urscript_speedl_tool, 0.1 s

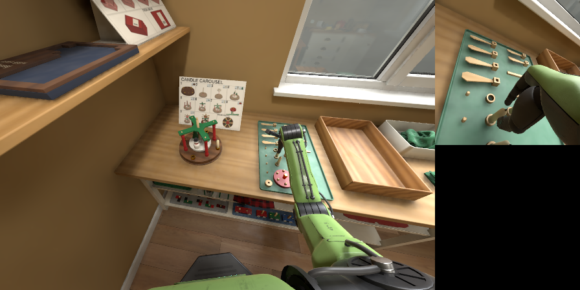R 326 566 496, 0 100 0, 60 0 80, 13, tips 15 27 125, 15 67 126, 6 44 74, -10 40 66. Base. Camera 642, 0 73 68, 100 0 0

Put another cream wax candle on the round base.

speedl(in_tool([-0.001, 0.000, 0.017, 0.00, 0.00, 0.00]), a=5)
rq_move(219)
set_thumb([0.000, 0.000, 0.000])
set_index([0.000, 0.000, 0.000])
set_middle([0.000, 0.000, 0.000])
set_ring([0.000, 0.000, 0.000])
set_base([0.000, 0.000, 0.00])
